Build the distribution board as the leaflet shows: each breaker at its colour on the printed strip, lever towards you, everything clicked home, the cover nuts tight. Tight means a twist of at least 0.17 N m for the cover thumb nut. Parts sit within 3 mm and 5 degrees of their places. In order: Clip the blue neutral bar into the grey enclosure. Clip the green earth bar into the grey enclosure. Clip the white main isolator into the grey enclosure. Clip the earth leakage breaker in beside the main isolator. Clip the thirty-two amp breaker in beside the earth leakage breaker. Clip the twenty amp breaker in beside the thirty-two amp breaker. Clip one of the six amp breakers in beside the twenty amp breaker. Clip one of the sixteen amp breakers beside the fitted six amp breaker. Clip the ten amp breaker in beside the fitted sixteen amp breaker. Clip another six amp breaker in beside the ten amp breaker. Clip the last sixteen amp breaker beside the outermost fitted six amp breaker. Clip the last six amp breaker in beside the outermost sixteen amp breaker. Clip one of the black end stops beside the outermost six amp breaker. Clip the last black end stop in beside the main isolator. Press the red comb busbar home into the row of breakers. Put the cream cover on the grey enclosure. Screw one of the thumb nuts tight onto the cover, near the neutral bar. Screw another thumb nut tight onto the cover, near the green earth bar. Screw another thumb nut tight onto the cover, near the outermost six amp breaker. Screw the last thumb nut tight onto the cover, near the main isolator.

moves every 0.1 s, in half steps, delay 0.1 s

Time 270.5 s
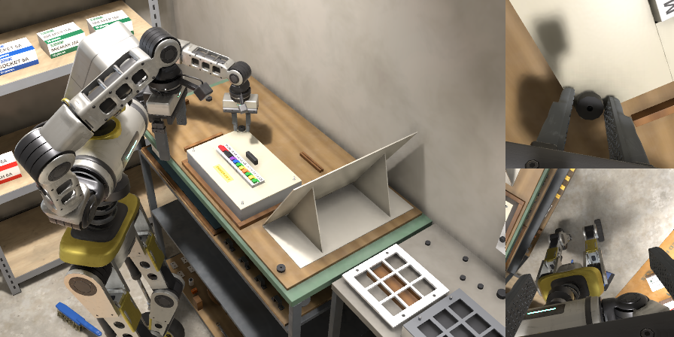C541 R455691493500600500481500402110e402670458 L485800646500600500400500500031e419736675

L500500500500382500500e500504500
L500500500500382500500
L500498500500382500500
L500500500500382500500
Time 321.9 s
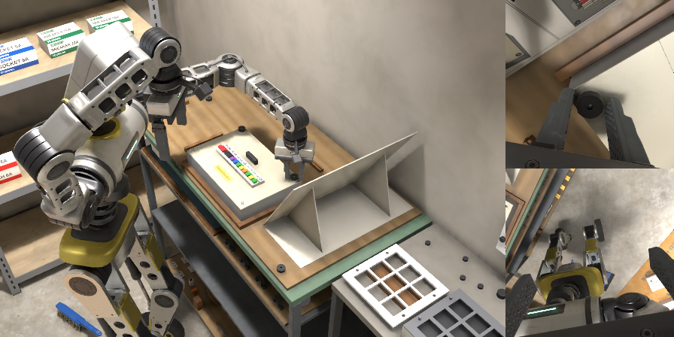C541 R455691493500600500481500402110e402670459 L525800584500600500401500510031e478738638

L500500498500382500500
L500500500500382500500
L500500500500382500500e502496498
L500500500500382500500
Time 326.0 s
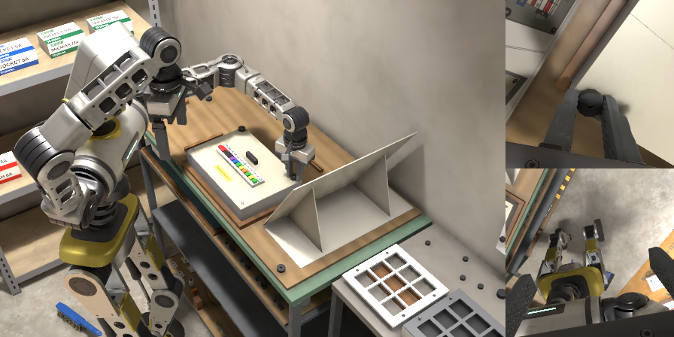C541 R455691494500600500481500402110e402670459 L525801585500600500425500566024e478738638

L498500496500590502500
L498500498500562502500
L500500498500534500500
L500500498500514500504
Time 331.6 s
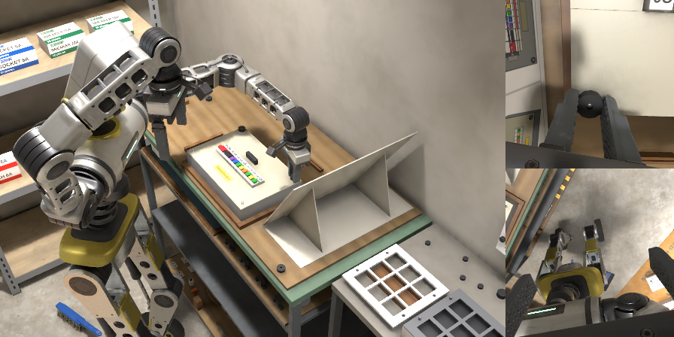C541 R455691493500600500481500402110e402670459 L525801584500600500466500594023e478738638

L502500500500540500500
L502500498500526500500
hold
L500500498498504498500
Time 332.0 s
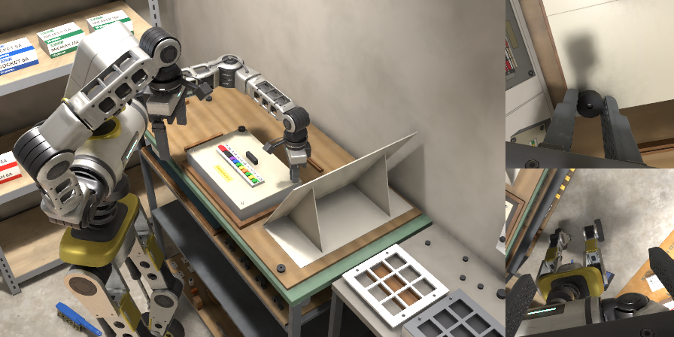C541 R455691494500600500481500402110e402670459 L525801584499600501486499599024e478738638

hold
hold
L500500498500502500510
hold
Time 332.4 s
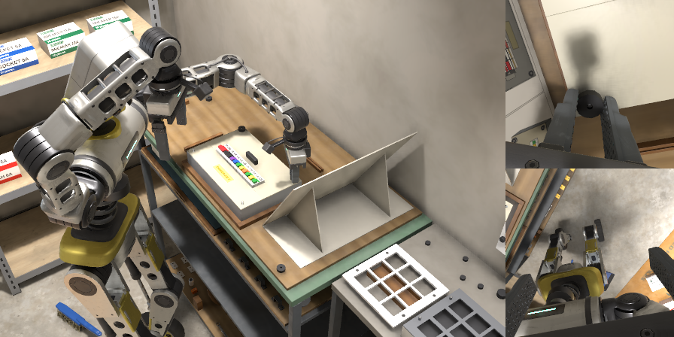C541 R455691494500600500481500402110e402670459 L525801584500600500487500599024e478738638

hold
hold
L500496500500498500500
L496476494498490498500
Re500500502 L490456482498478494500e498476504
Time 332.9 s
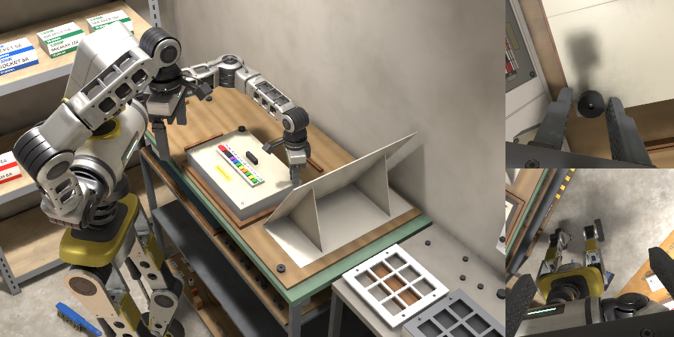C541 R455691493500600500481500402110e402670459 L525800584500600500487500599034e478738638

L478450460496452488500e500472500
L465454438492426484500e502480496
L459456426488414486500e508480484
L457460420486410490500
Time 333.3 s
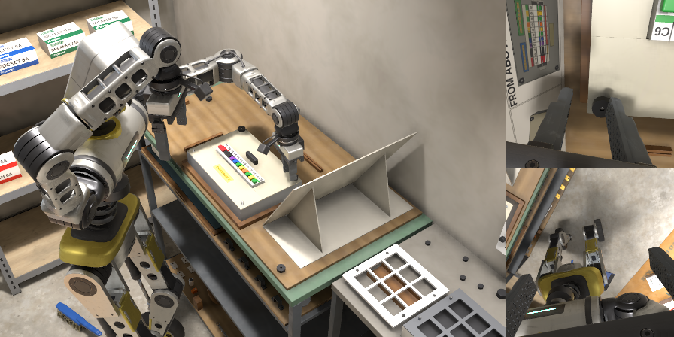C541 R455691493500600500481500402110e402670459 L520791576509600498455506589034e478733638

L457464416486408494500
L457466414486408500500
L455468412486408504500
L457470412486408504500
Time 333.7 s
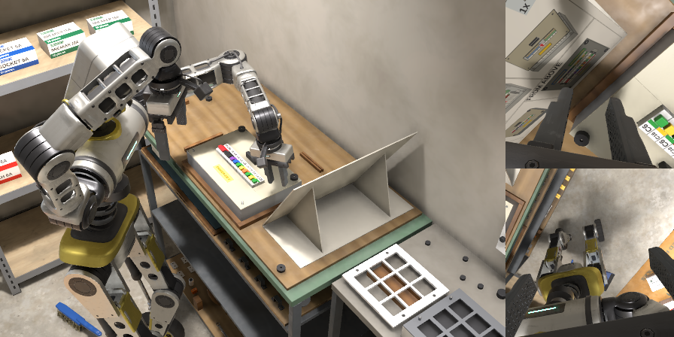C541 R455691493500600500481500402110e402670459 L511782558516599497410516540034e482730629

L459472412486408504500e519480422
L461480412484408502500e513476424
L473500410482410496500
L489526412480412490508
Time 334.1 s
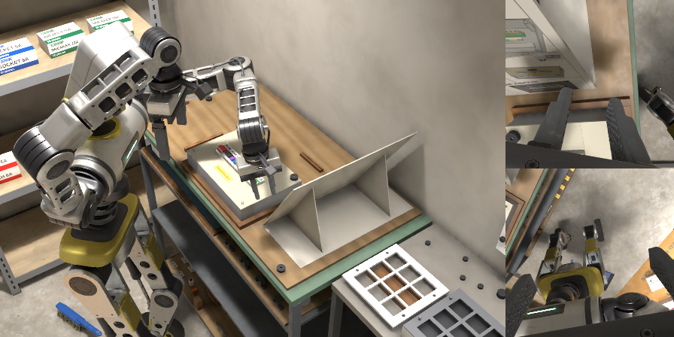C541 R455691493500600500481500402110e402670459 L502776538516599497405514472034e486725612

L511558418476416484500
L529582422472422478500
L537594426470428474500
L539592434468436476500
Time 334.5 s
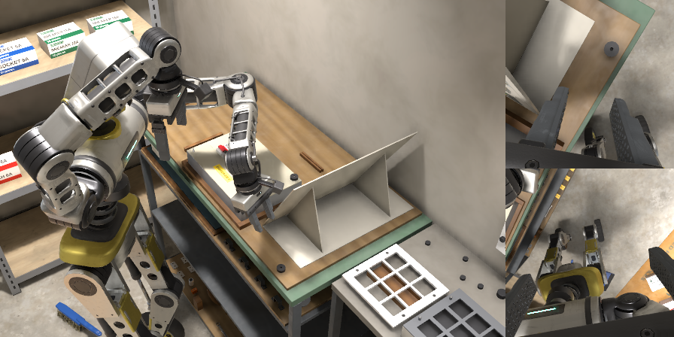C541 R455691493500600500481500402110e402670459 L503788520529595494442513419042e487731595

L542576454474452484500
L542554478482468494500e494534476
L528528494490484500500
L512510500
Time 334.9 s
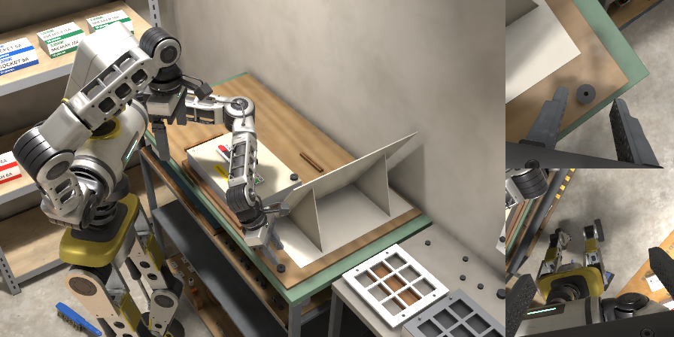C541 R455691493500600500481500402110e402670459 L512804509543590491477501403042e486742585

hold
hold
L500524502
L500548504502502498500
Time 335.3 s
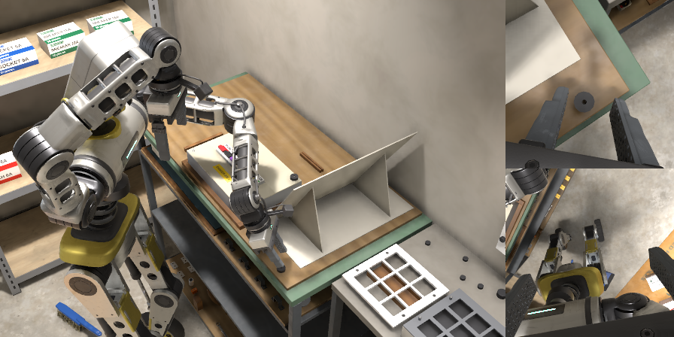C541 R455691493500600500481500402110e401670459 L513805509543590491479500402042e486743585

L500554502
L500544500500502500500
L500526500
hold
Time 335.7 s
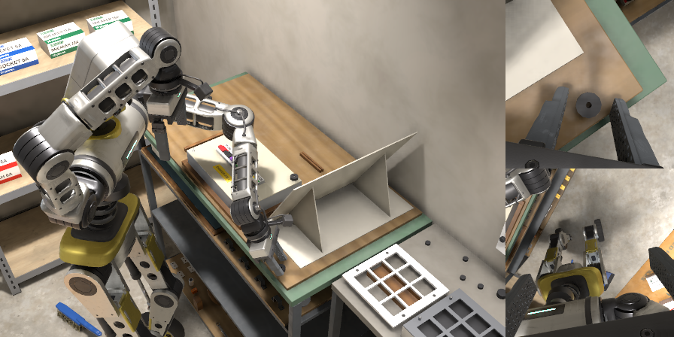C541 R455691493500600500481500402110e401670459 L513815509543590491478500402042e485748584

hold
L500498500500500500491
hold
hold
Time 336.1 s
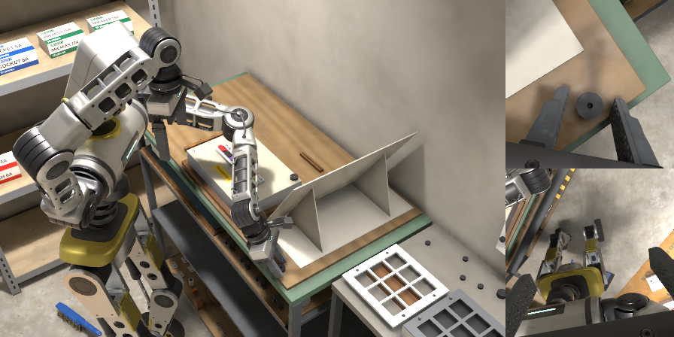C541 R455691493500600500481500402110e401670459 L513816509543590491478500402033e485749584

L500500500
L500500500500500500467
hold
hold
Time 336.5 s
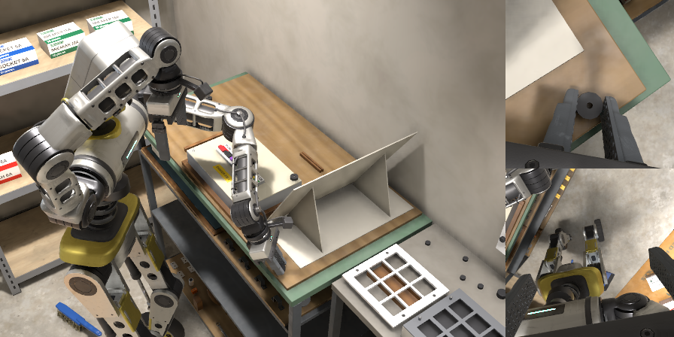C541 R455691493500600500481500402110e401670459 L513816509543590491478500402024e485749584

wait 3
L500474500
L500444500e506466506
Re504504498 L498418504500498500500e508450510
L494406514500496500500e508448518
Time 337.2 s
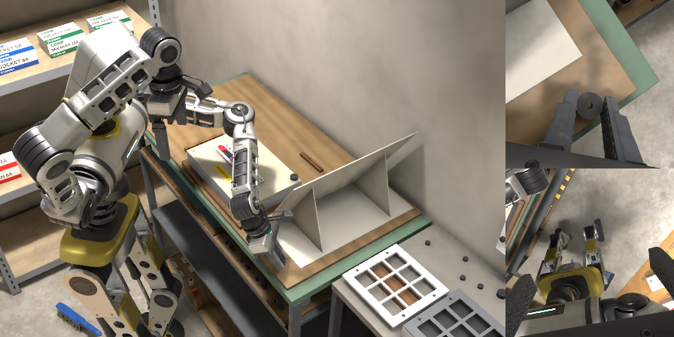C541 R455691493500600500481500402110e401669459 L513808509543590490478500402024e485745585

Re502504500 L482406534500490502500e508450532
L471420556500482502500e508456546
Re502506502 L457448582502472502500e507470558
L447470600502466502500e503476566
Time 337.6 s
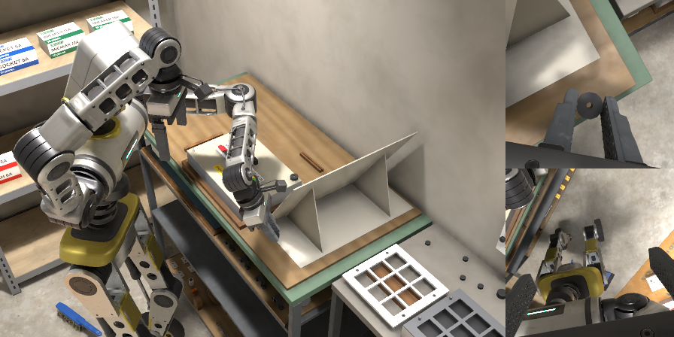C541 R455691493500600500481500402110e402670458 L508789519543590494488500401024e487735592

Re500504502 L441490611502464502500
L441498613500462502500
L441504613500462500500
L445510607502464500500
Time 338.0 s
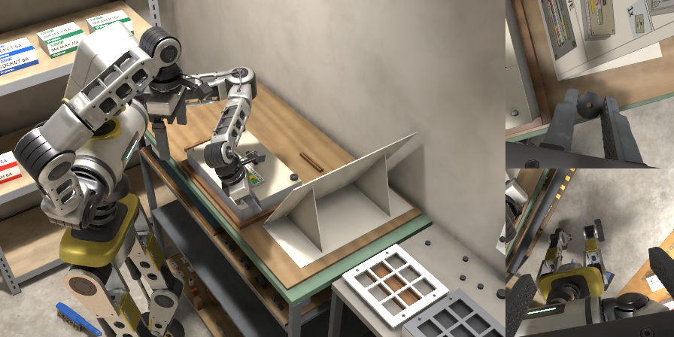C541 R455691494500600500481500402110e402670458 L496787542543590506515499401024e487731608

L455516584502470500500
L469520558502480500500e492488528
L482516530502490500500e496480512
L494506510
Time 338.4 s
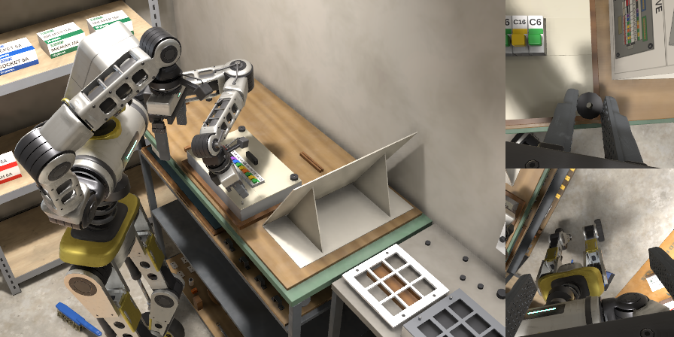C541 R455691494500600500481500402110e402670458 L487790559542590515533500405024e485731619

hold
hold
L500524500
L498544500
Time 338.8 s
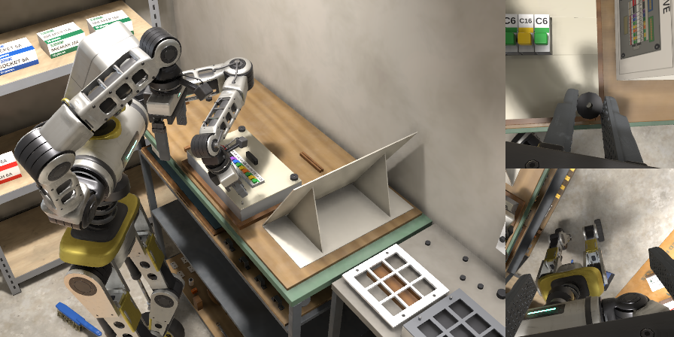C541 R455691493500600500481500402110e402670458 L487790559541590515533500406024e485730619

L498542500
L500526500
L500512500
hold
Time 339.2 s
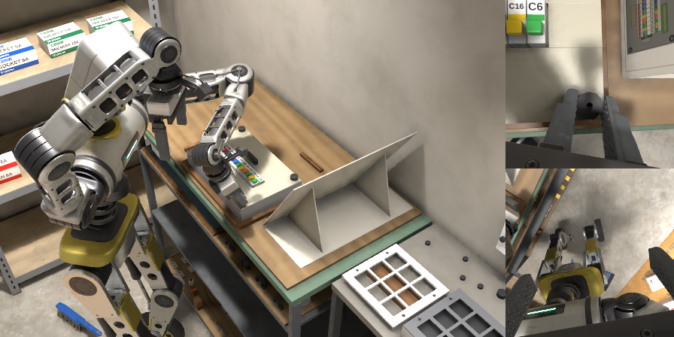C541 R455691493500600500481500402110e402670458 L487798559541590515533501406024e486735618

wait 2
L500504500
L500508500
L500508500
L500504500500500500513
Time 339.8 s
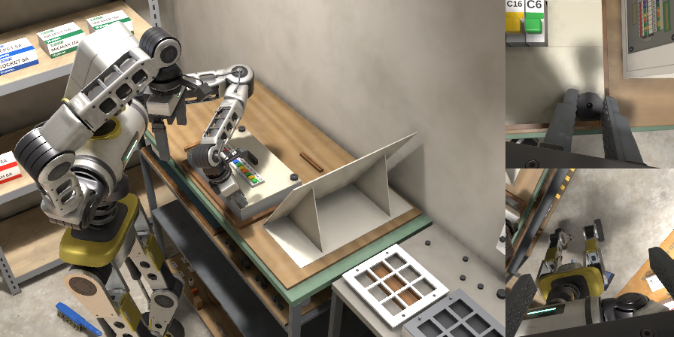C541 R455691493500600500481500402110e402670458 L487799559541590515533500406024e486736618

hold
hold
hold
L498498500498498500500
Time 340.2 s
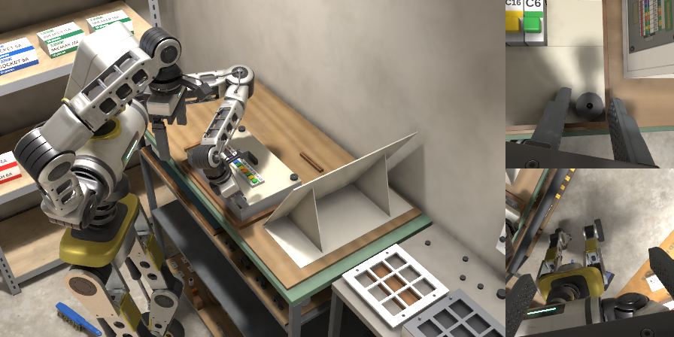C541 R455691493500600500481500402110e402670458 L487800559541590515533500406037e486736618

L498500500490486506500
L500502500482472512500
L500502500476454520500
L498502500470438528500e486516538
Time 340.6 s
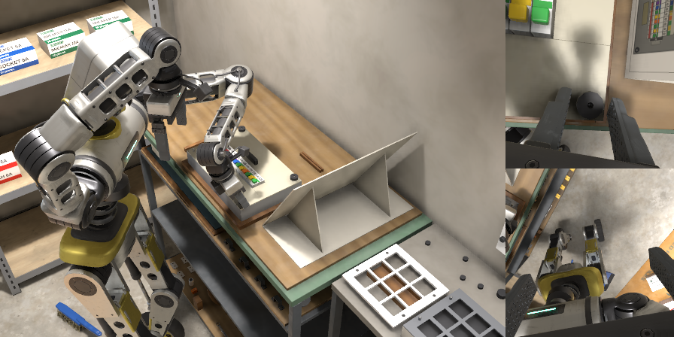C541 R455691493500600500481500402110e402670458 L486800559533593512547495412037e485738621

L498502500470432532500
L498502500476432530500
L498502500484444526500
L500500500490462520481
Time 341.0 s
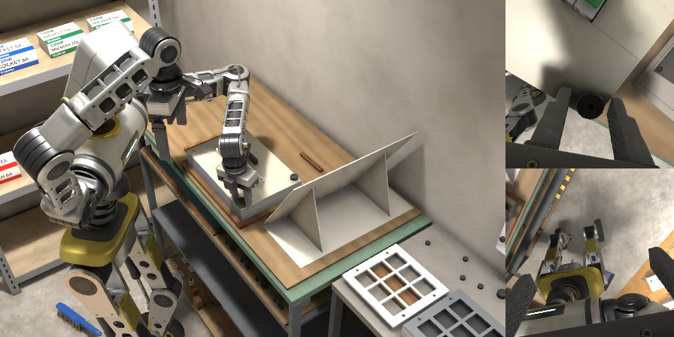C541 R455691493500600500481500402110e402669458 L486800559507600503585496447037e482742629

L500498500494480510500
L500500500
hold
L500500500500506500500
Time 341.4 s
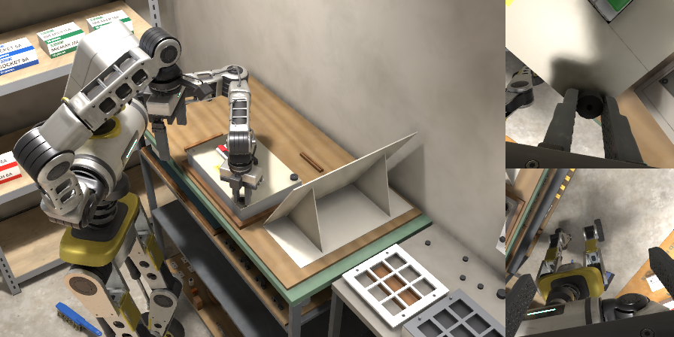C541 R455691493500600500481500402110e402669458 L486800559500600500591500459024e481743631

L500500500500532500500e502490500
L500500500500562500500
L500500500500590500500
L500500500500608500500
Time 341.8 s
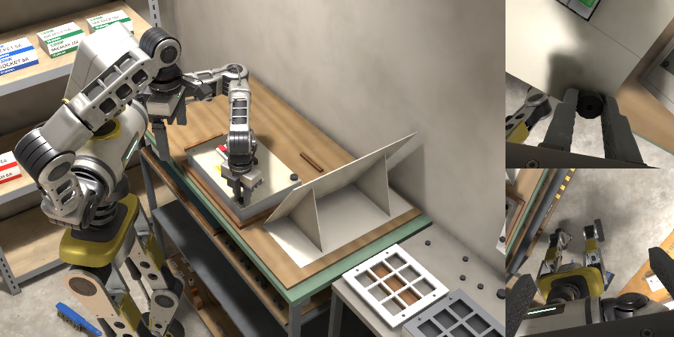C541 R455691493500600500481500402110e402670458 L486800559500600500573500432024e481742631

L500500500500616500500
L500500500500618500500e500492500
L500500500500618500500
L500500500500618500500
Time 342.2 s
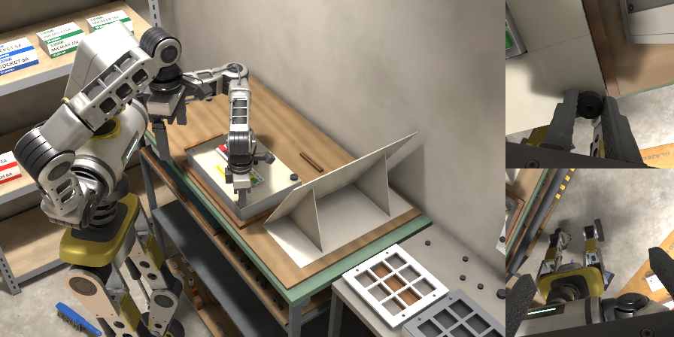C541 R455691493500600500481500402110e402670458 L486800559500600500495500400024e481741631

L500500502500618500500
L500500502500618500500e500490502
L500500502500618500500
L500500502500618500500
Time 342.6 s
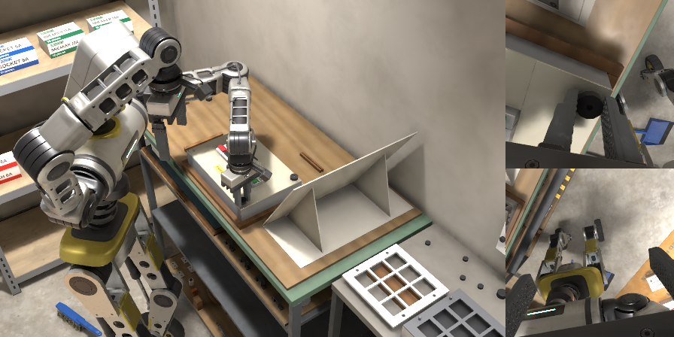C541 R455691493500600500481500402110e402669458 L486800559500600500420500441024e481740631

L500498502500618500500
L500498502500618500500
L500498502500618500500e502488496
L500498502500618500500
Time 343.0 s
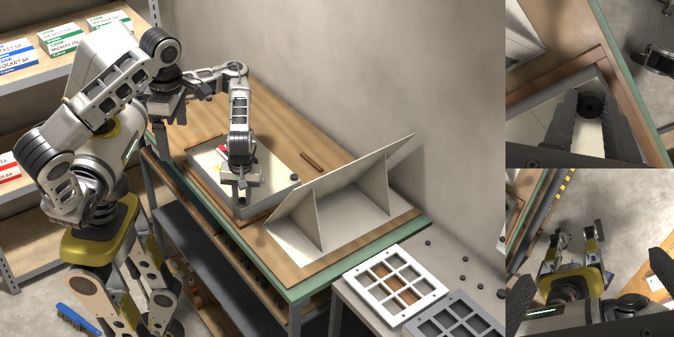C541 R455691493500600500481500402110e402669458 L486800559500600500403500525024e481740631

L500498502500618500500
L500498502500618500500
L500498502500618498500e500492498
L502498502500618498500
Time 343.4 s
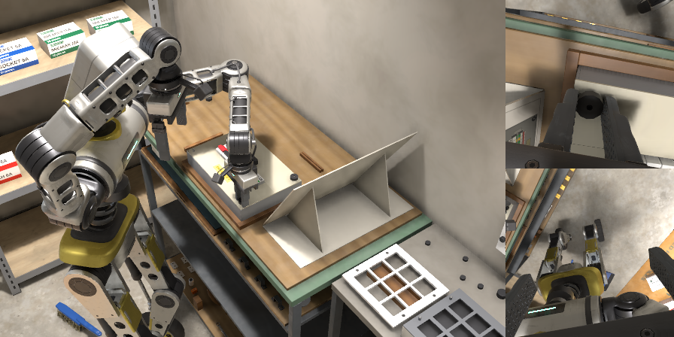C541 R455691493500600500481500402110e402671459 L486800559500600499459500591024e481738631

L502498502502618500500
L502498500500618500500
L502498500500618500500e502490500
L502498500500614498500
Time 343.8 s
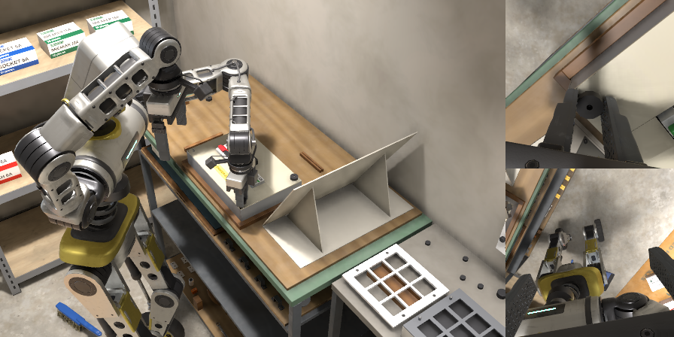C541 R455691493500600500481500402110e402670458 L486800559499600500545500590024e481738631

L500498500500600498500
L500498500500574500510
L500498500500514500507
L500498500500454498500
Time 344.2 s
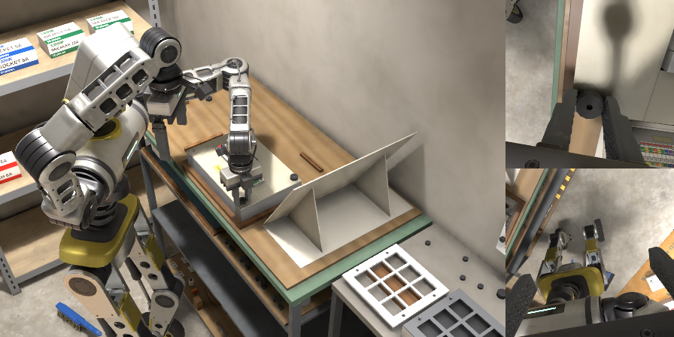C541 R455691493500600500481500402110e402670458 L486800559499600500589501547034e482737631

L500502500500412500500e500498500
L500502500500390500500
L500500500500384500500
L500500500500384500500
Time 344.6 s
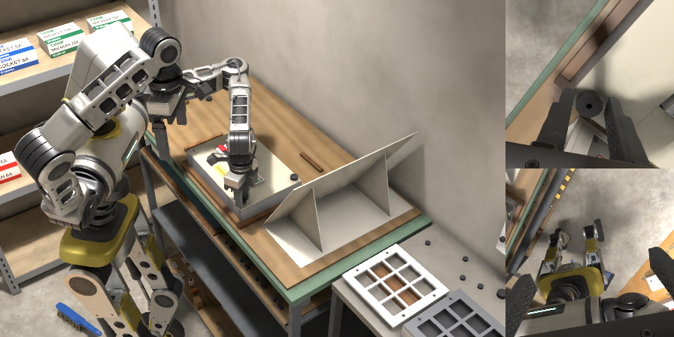C541 R455691493500600500481500402110e402670458 L486800559500600500540500592031e482737631

L500500500500382500500e500498502
L500500500500382500500
L500500500500382500500
L500500500500382500500
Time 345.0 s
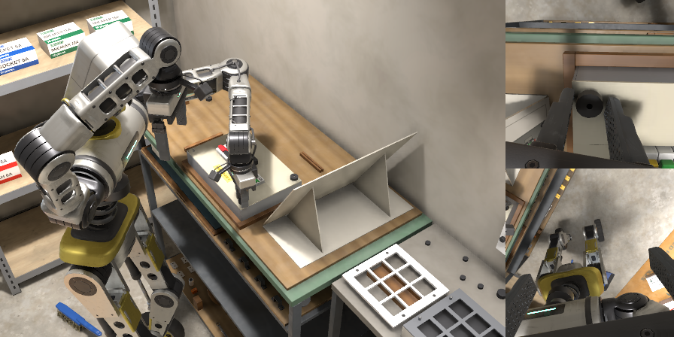C541 R455691493500600500481500402110e402670458 L486800559500600500454500589031e481737631

L500500500500382500500
L500500500500382500500e500500502
L500500500500382500500
L500500500500382500500
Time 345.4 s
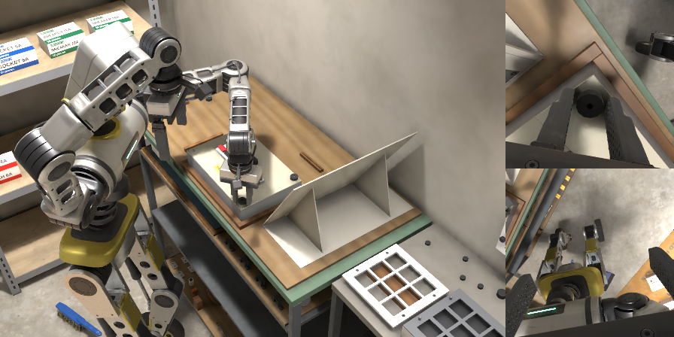C541 R455691493500600500481500402110e402670458 L486800559500600500402500520031e481739631

L500500500500382500500
L500500500500382500500e500502500
L500500500500382500500
L500500500500382500500
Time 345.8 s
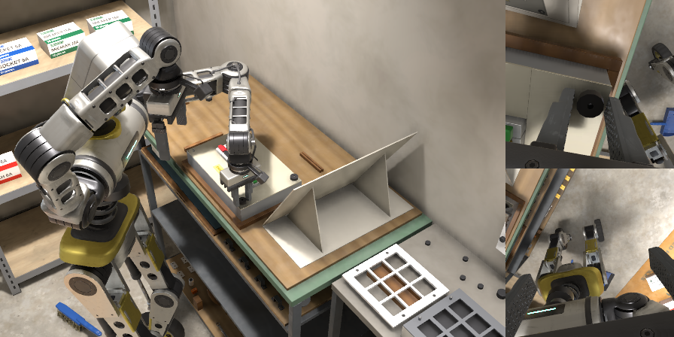C541 R455691494500600500481500402110e402670458 L486800559500600500423500437031e481740631

L500500500500382500500e500502502
L500500500500382500500
L500500500498382500500
L500500500498382500500
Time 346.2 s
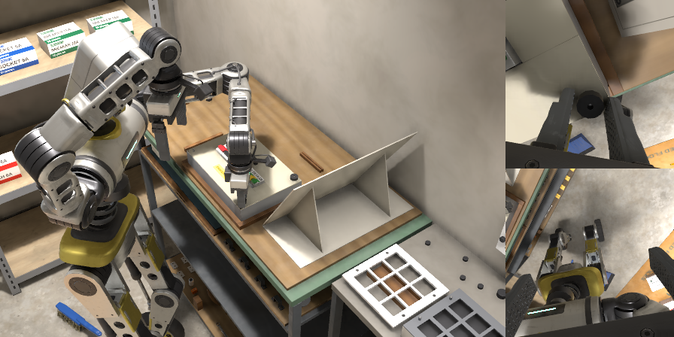C541 R455691493500600500481500402110e402670458 L486800559500600500501500400031e481741631

L500500500500382500500e500502500
L500500500500386500500
L500500500500402500500
L500500500500422500500
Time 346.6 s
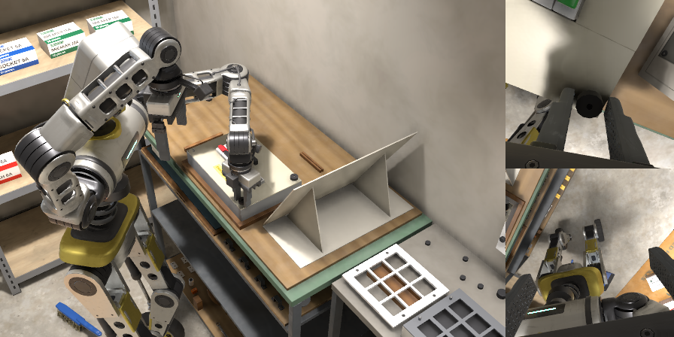C541 R455691493500600500481500402110e402670458 L486800559500600500576500435031e481742631

L500500500500456500500
L500500500500484500500
hold
hold
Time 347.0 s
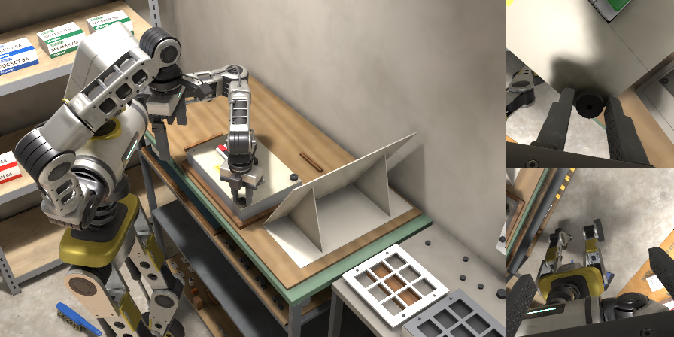C541 R455691493500600500481500402110e402670458 L486800559500600500591500459031e481743631

L500500500500534500487
L500502500500568500500e502490496
L500502500500592500500
L500502500500608500500
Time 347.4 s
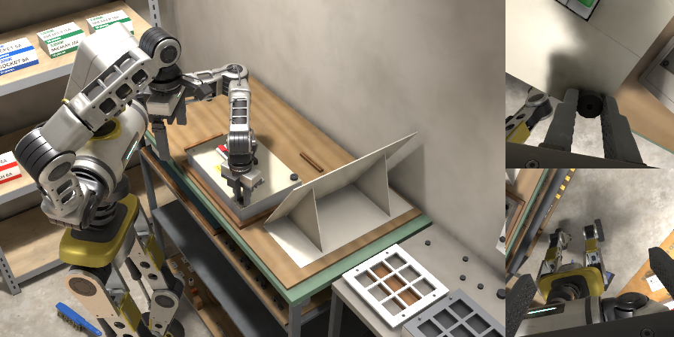C541 R455691493500600500481500402110e402670458 L486800559500600500573500432023e481742631

L500502500500616500500
L500500500500618500500e500494500
L500500500500618500500
L500500500500618500500
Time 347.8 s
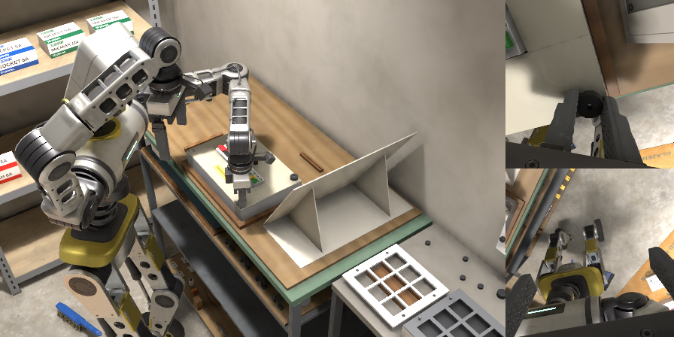C541 R455691493500600500481500402110e402670458 L486800559500600500495500400023e481741631

L500500500500618500500e500494502
L500500502500618500500
L500500502500618500500
L500500502500618500500e500492502
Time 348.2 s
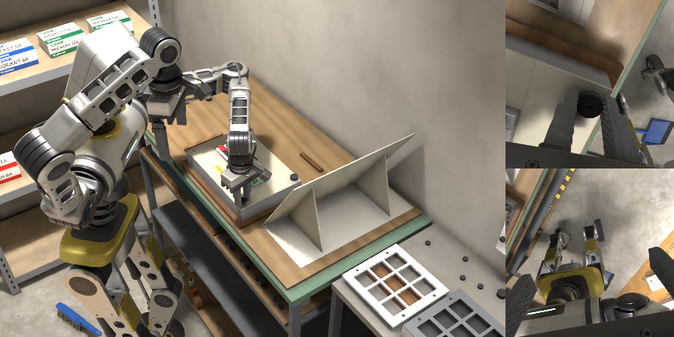C541 R455691493500600500481500402110e402670458 L486800559500600500419500441023e481740631

L500500502500618500500
L500500502500618500500
L500500502500618500500e500492500
L500500502500618500500
